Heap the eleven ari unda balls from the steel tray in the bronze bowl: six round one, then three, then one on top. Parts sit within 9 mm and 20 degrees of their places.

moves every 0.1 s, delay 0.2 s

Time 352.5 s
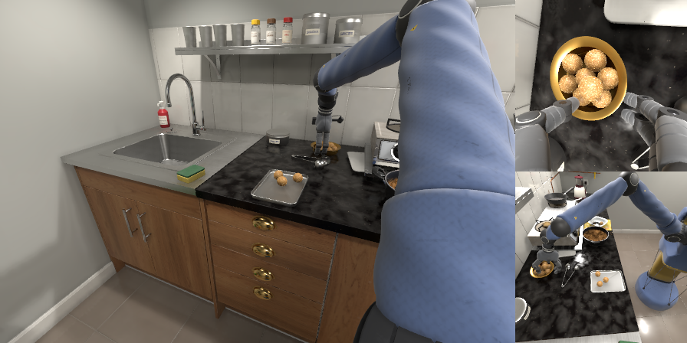C526 R574596513503596527490528404073t500451677i515546678m485547678e583483378 E457526

R496498500
R494499500
R494499500
R494499500
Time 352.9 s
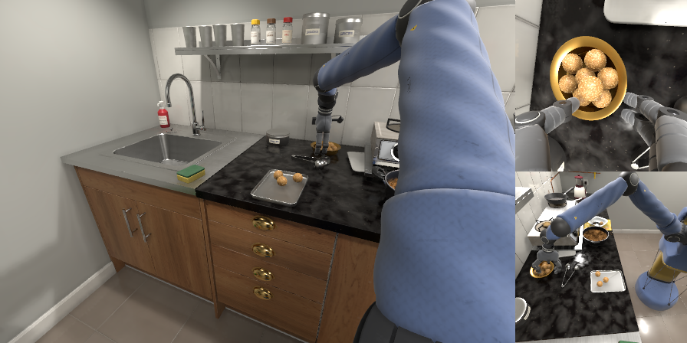C526 R574596513503596527489528404072t500452676i515546678m485547678e583483378 E457526

R495499500
R496499500
hold
R499495499
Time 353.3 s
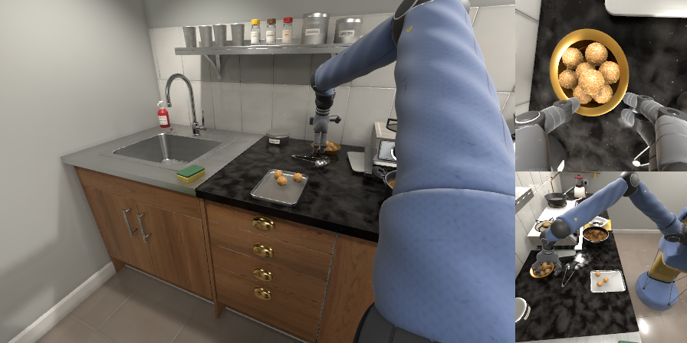C526 R572596514504596527489527404072t500452676i515546678m485547678e581483379 E457526

R498492500t500500501
hold
R499496499t500499500
R500498498
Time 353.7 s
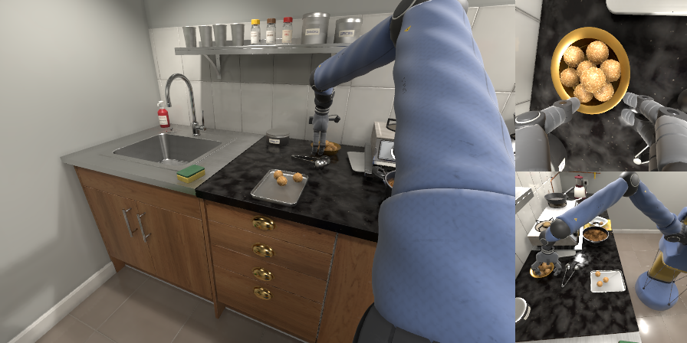C526 R571595514503596527489527404072t500452677i515546678m485547678e580483379 E457526

hold
R500497497t500504500i500496500m500496500
R500490493500498500500t500505500i500495500m500495500
R501483489500495499500t500505500i500495500m500495500
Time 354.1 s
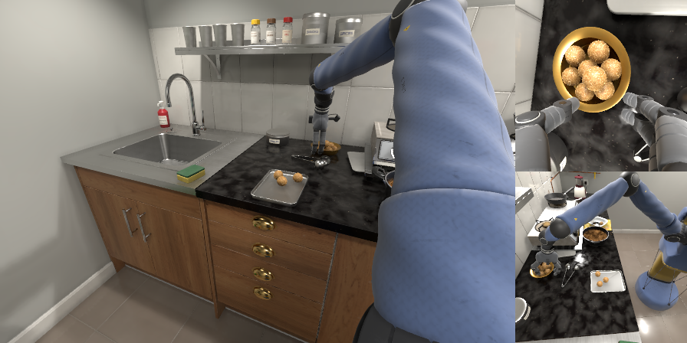C526 R571595514503596527489527404072t500452677i515546678m485547678e580483379 E457526

R510479492500489497500t500502500i500498500m500498500
R520482498500485495500t500505499i500496499m500496499
R529486505500483494500t500502500i500498500m500498500
R532489509501482495500i500499500
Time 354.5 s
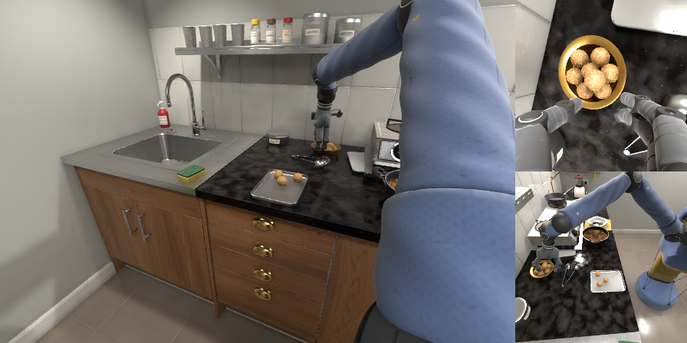C526 R573589512503596528501528404063t500457677i515542678m485542678e581479376 E457526

R535491511501482495500t500499500
R536494511501482495500
R533497512502482494500
R530501511503482494500
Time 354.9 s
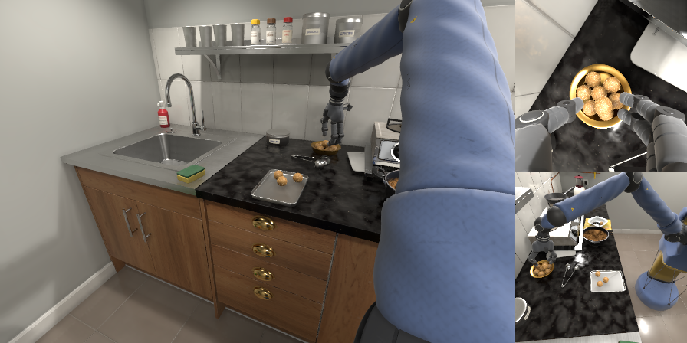C526 R587586516503596529527527408059t500458676i515540678m485540678e581478375 E457526

R525505510503482495500
R520508509503482496500
R513512508504482496500
R506514505504483496500
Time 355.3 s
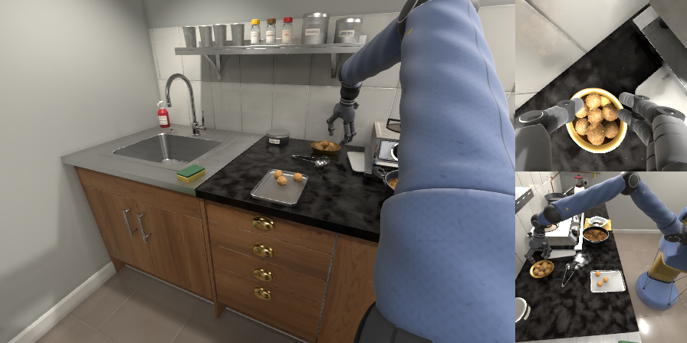C526 R599588522501595532552527419060t500458676i515540678m485540678e583482377 E457526

R502509501503489497500
hold
hold
hold
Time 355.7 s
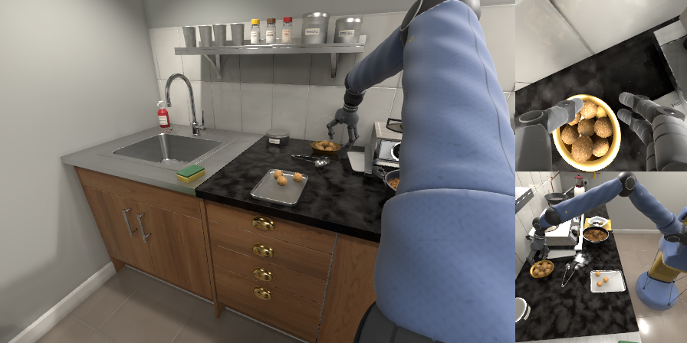C526 R601593524499593536568527432060t500458676i515540678m485540678e586485378 E457526

R501502500
R502506501
R501508500
R500507499
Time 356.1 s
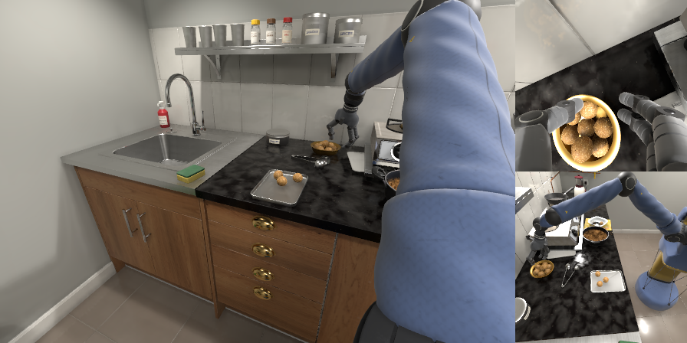C526 R601594524499593536568527432060t500458676i515540678m485540678e586485378 E457526

R499503497
R498501495
R497498494
R497498494
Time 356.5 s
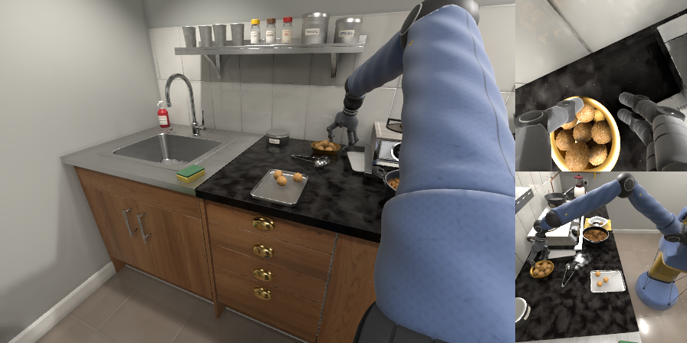C526 R602597524499593536568527432060t500458676i515540678m485540678e587486379 E457526

R497497494
R497497494
R497497494
R497498494
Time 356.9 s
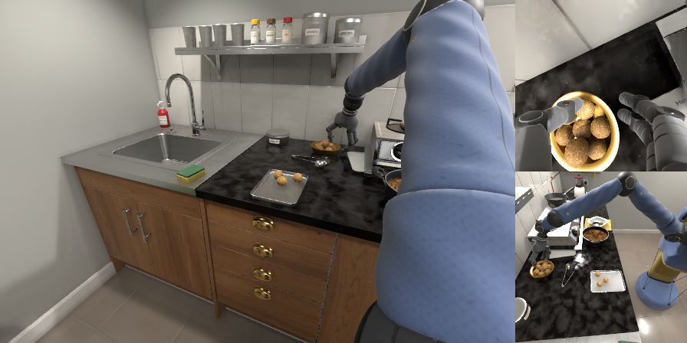C526 R600597522499593537568527432060t500458676i515540678m485540678e587485378 E457526

hold
Rt500500501
hold
R499498498
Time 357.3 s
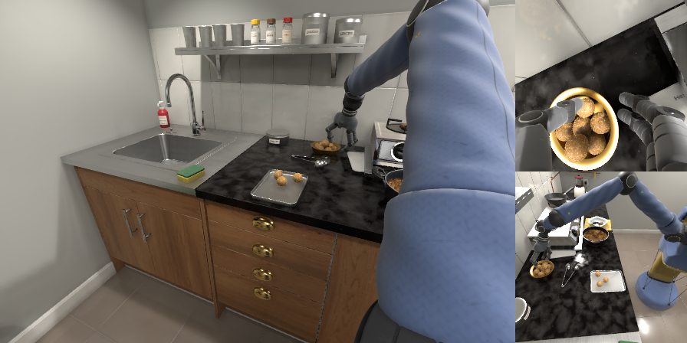C526 R600596521499593537568528432060t500458676i515540678m485540678e587483377 E457526

hold
Rt500501500
hold
hold
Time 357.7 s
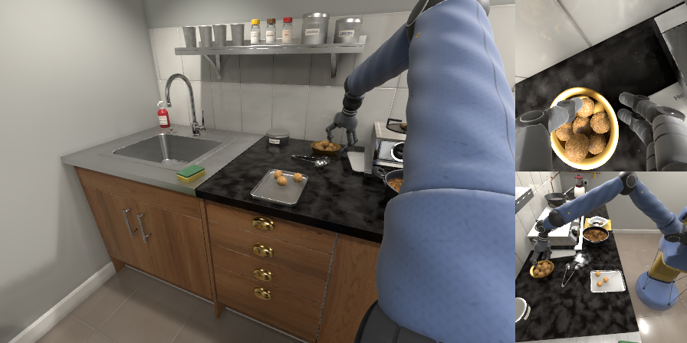C526 R599596521499593537568528432060t500457677i515540678m485540678e587483376 E457526

R498498497
R497498495t500501499
R496497493
R496497493
Rt500501500
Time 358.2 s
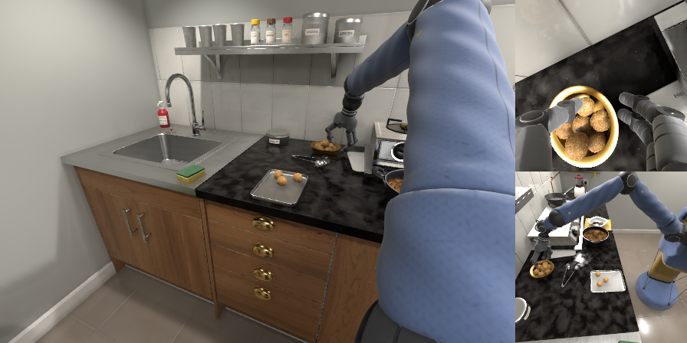C526 R599596520499593537568528432060t500458677i515540678m485540678e587483376 E457526

hold
hold
hold
hold
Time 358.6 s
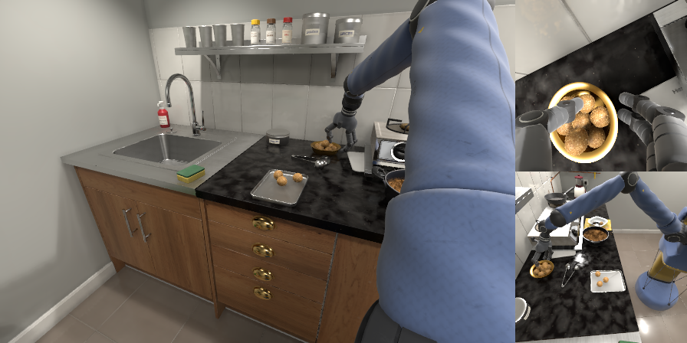C526 R598596519499593537568527432059t500459676i515540678m485540678e588481375 E457526

hold
R500497498
R501496499t500499500
R502495501
R503496504
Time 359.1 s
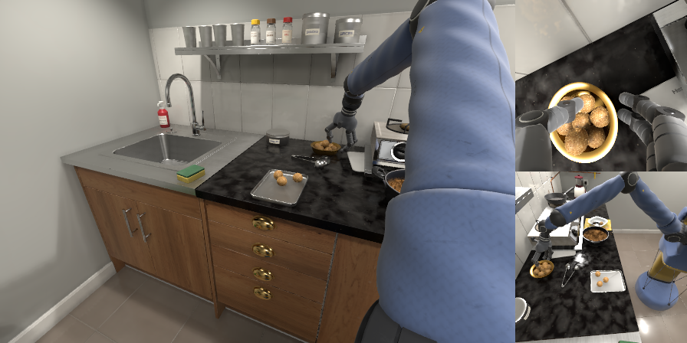C526 R598596519499593536568527432059t500459676i515540678m485540678e588481375 E457526

R503499506
R502503506
R501503502
R500501497
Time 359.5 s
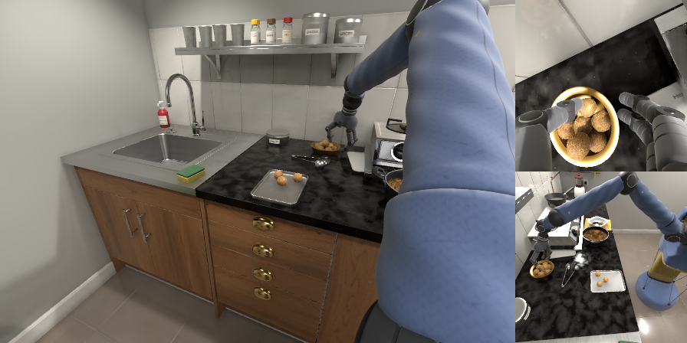C526 R599596521499593536568527432060t500458676i515540678m485540678e587483376 E457526

R499498494
R498497494
R497497493
R497497493
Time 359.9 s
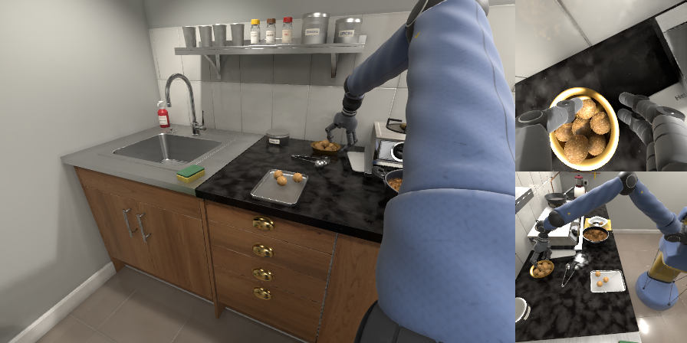C526 R599597521499593537568527432060t500457676i515540678m485540678e587483377 E457526

Rt500501501
R499497498
Rt500502500
Rt500502500
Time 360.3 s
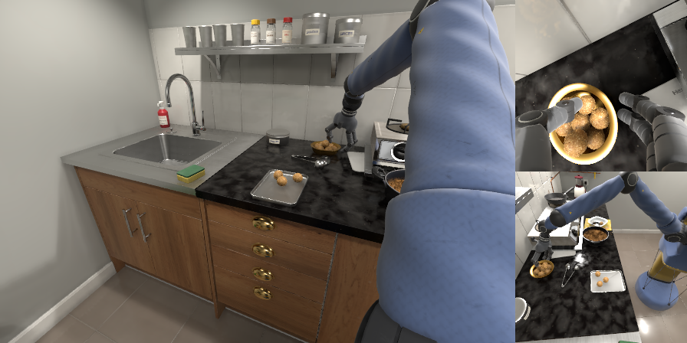C526 R598596519499593537568528432061t500457677i515540678m485540678e588482375 E457526

R500497498t500506500i500496500m500496500
R502494495500497500500t500508500i500494500m500494500
R504490491500494500500t500504499i500497500m500497500
R505487488500489499500t500507498i500494499m500494499
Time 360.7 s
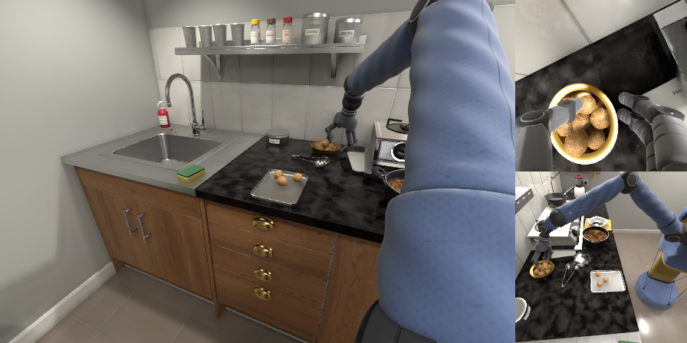C526 R598596519499593537568527432056t500460677i515538678m485539678e588482375 E457526

R503487487501485499500t500506498i500494499m500494499
R501489488501483499500t500506499
R502492488501483500500t500499501i500501500m500501500
R500496489500483500500t500501501i500499500m500499500
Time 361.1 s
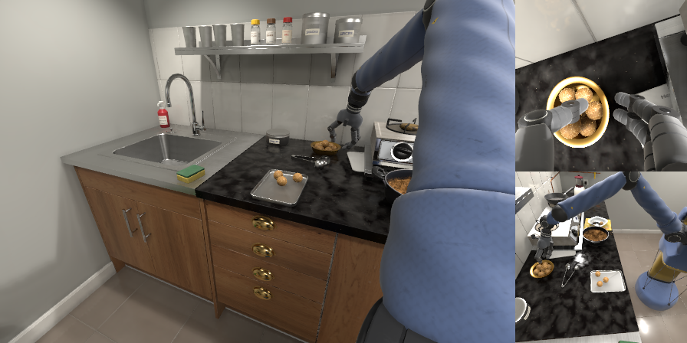C526 R600592515493593537579527445042t500468675i515532677m485532678e591478371 E457526

R499498490500482500500i500499501m500498501
R497501493501482499500t500501500i500499500m500499500
R497503495501484500500i500499500m500499500
R497502497500490500500t500502500i500498500m500498500
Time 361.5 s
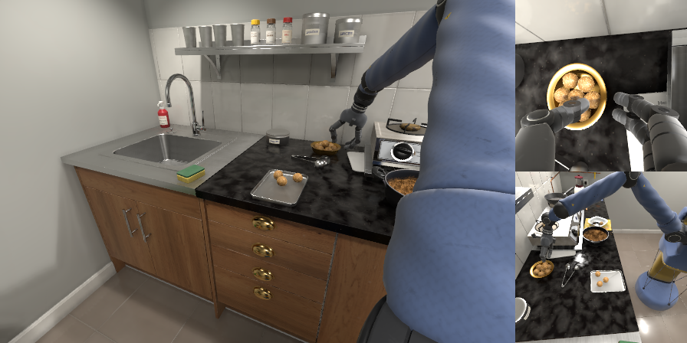C526 R599591511485593535591527467039t500469676i515531678m485531678e594477368 E457526

R499500498500496500500t500499500i500501500m500501500
Rt500502500i500498500m500498500
R500497498t500499500i500500501m500500501
Rm500499500
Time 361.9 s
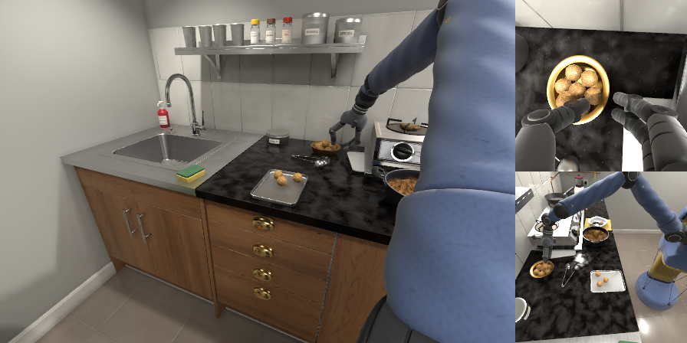C526 R598592510481592533594527479038t500469676i515530678m485530678e595478368 E457526

hold
R499500498
R499503498i500500499m500501500
R499505498m500501500
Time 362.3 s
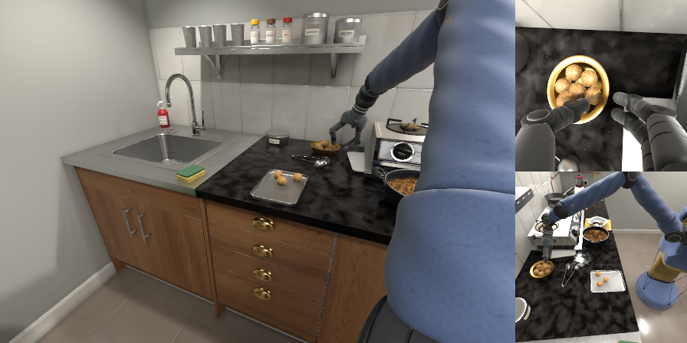C526 R598592510481592533594527479038t500469676i515530679m485529678e595478368 E457526

R500505499
R500504500
R501502501
R501499503
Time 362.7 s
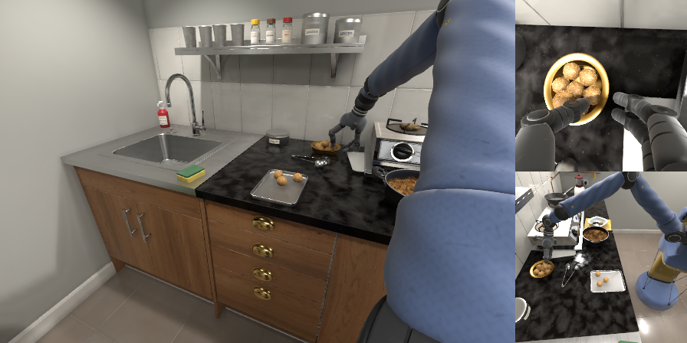C526 R598595510481592533594527479039t500469676i515530678m485530678e595478369 E457526

R501497504
R501497505
R502497506
R502497506t500501501
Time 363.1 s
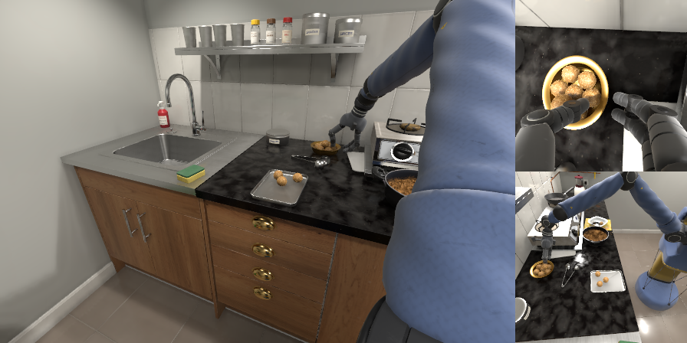C526 R599595512481592533594527479039t500469676i515530678m485530678e595480370 E457526

R502498506
R501498504
R501498501
R500495499
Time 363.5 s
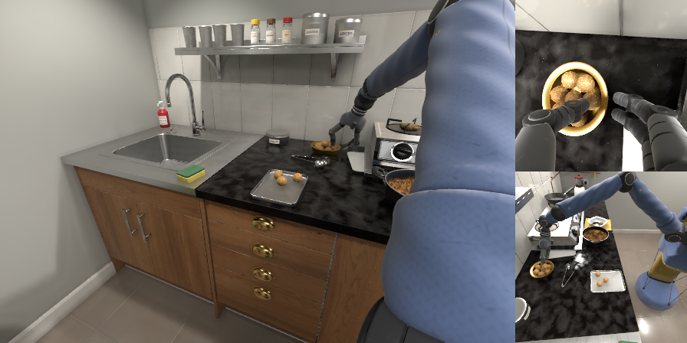C526 R600595515481592533594527479038t500469677i515530678m485530678e595482372 E457526

R499491498
R498490498
hold
hold
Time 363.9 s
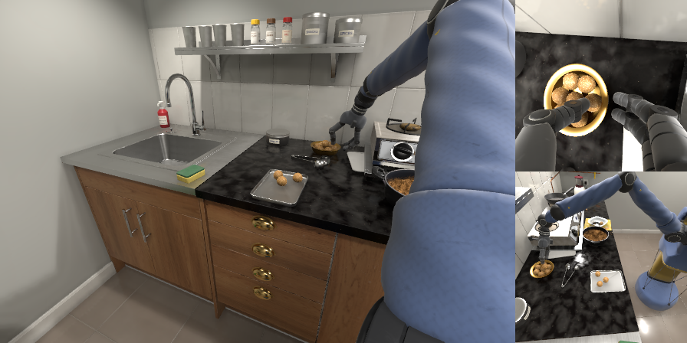C526 R599593516481592533594527479038t500470677i515530678m485530678e594482372 E457526

hold
hold
R499490499t500496499i500503500m500503500
R498482497500501500500
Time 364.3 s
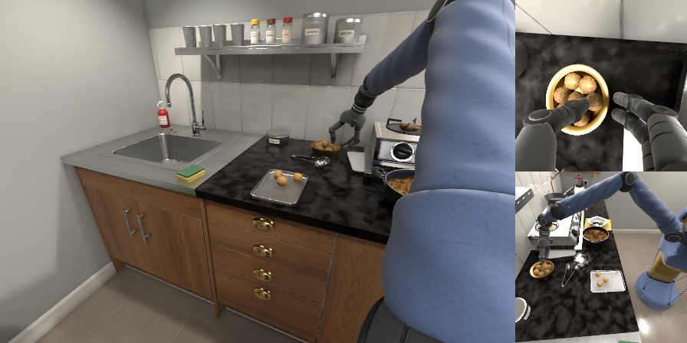C526 R599593516481592533594527479038t500470677i515530678m485530678e594482372 E457526

R492476490499508499500t500497500
R485477482498515498500
R477481475497519497500
R475489471496519497500e479479490
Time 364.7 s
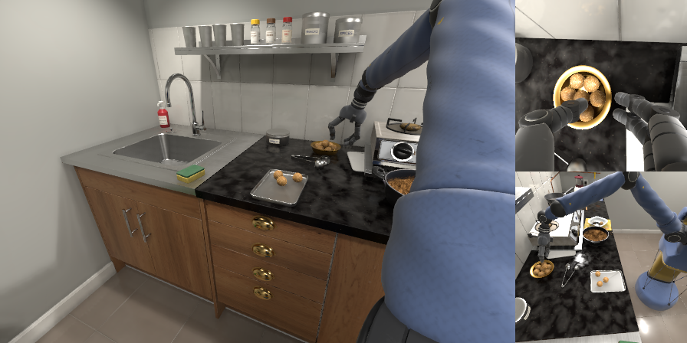C526 R597587513484593534592526471044t500466677i515532678m485532678e592478370 E457526

R474496469495519497500e480483493
R474498469495520498500e486488495
R473498470495520498500e494494497
R473498469495519498500e502500499
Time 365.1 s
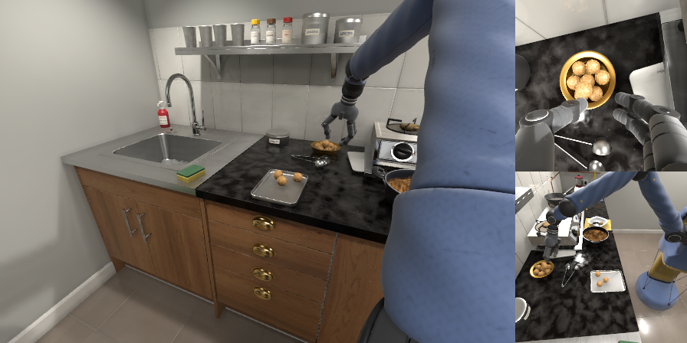C526 R588583502497595531582521446044t500466677i515533678m485533678e585466363 E457526

R473499469494519499500e505505503
R474499469494520499500e507509506
R473499470494520499500e508512509
R473499470494519500500e509515511
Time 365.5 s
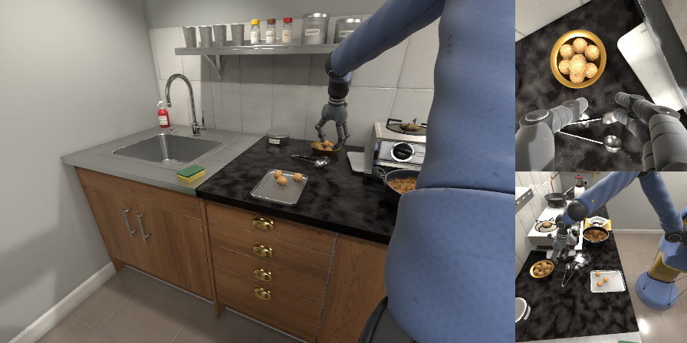C526 R577583489506597525564515424044t500466677i515533678m485533678e586463359 E457526

R474499470494519500500e509517513
R474499469494520501500e504515512
R473500469494520501500e496508511
R473499469494520501500
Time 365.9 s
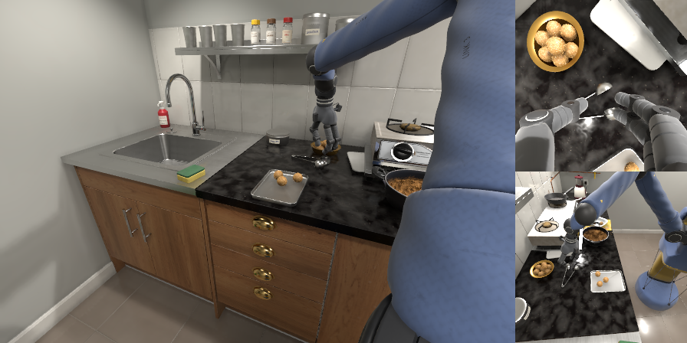C526 R567583477513598515540509409044t500466677i515533678m485533678e591467360 E457526

R473499469494519502500
R474499470495519502500
R475499470495519503500
R474499470495520503500e494502504
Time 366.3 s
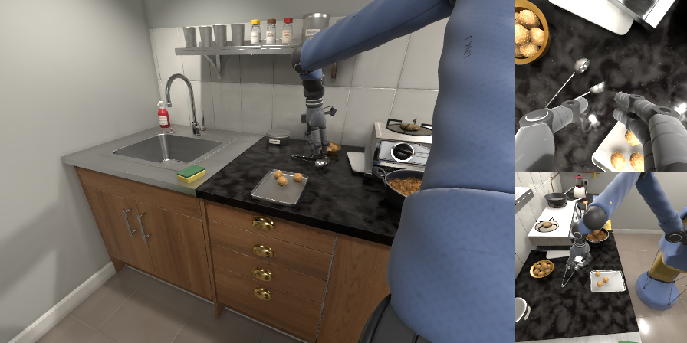C526 R556583464514599505513503401044t500466677i515533678m485533678e591467361 E457526

R474500470495520503500e496502503
R474501470495520503500e502506504
R476504470495519504500
R479507473495519505500
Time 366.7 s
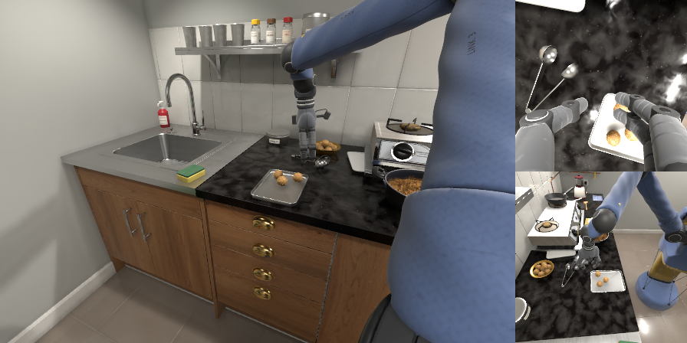C526 R546583452511599496485497401044t500466677i515533678m485533678e590467361 E457526

R484511480496516505500
R490511489497513503500e508511507
R495507495498507502500e501504504
hold
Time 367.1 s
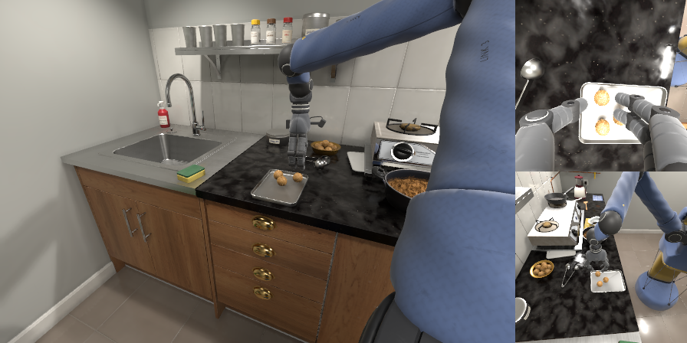C526 R538586442504599489461491408044t500466677i515533678m485533678e596471362 E457526

hold
hold
hold
hold
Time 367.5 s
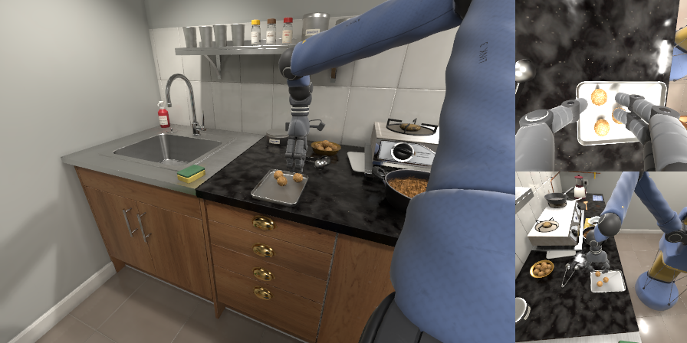C526 R537588442502599487458490410044t500466677i515533678m485533678e596472362 E457526

R501513499t500506500i500496500m500495500
R502526499
R502527500t500506500i500496500m500495500
R501516499t500506500i500496500m500495500
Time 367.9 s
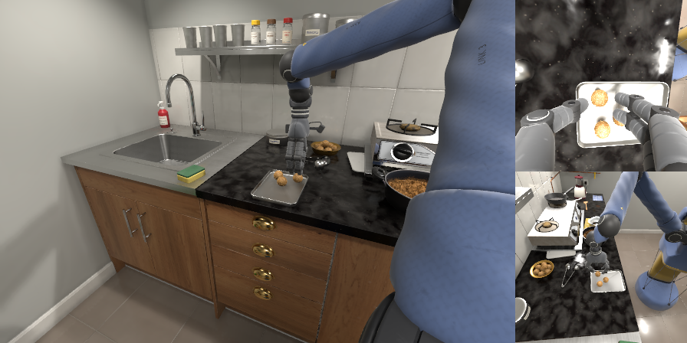C526 R538592442502599487458489410039t500469677i515531678m485530678e597473363 E457526

R500505498t500506500i500496500m500495500
Rt500506500i500496500m500495500
Rt500500499i500500501m500501500
Rt500504499i500499500m500497499
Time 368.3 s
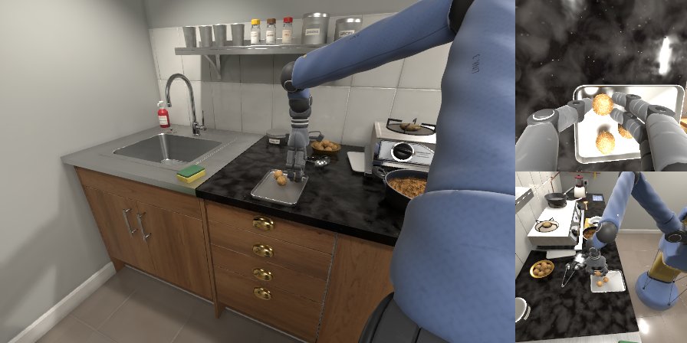C526 R538598442502599487458489410029t500475677i515527678m485526678e598477366 E457526

Rt500507497i500496498m500495498
Rt500509497i500494498m500492498
hold
R500497498
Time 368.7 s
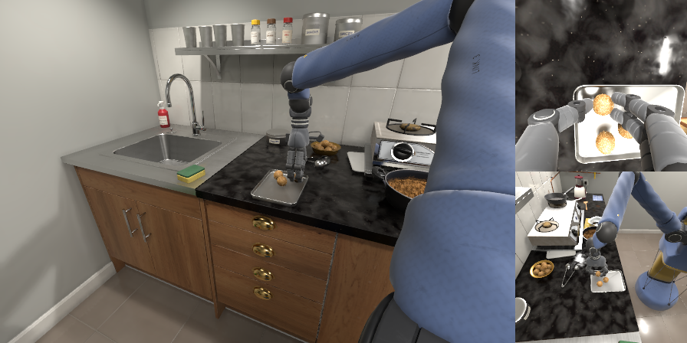C526 R538598442502599487458489410028t500476677i515526678m485526678e598477366 E457526

R500491499
R500483500501502500500
R499473504503508500500
R498468510505514500500
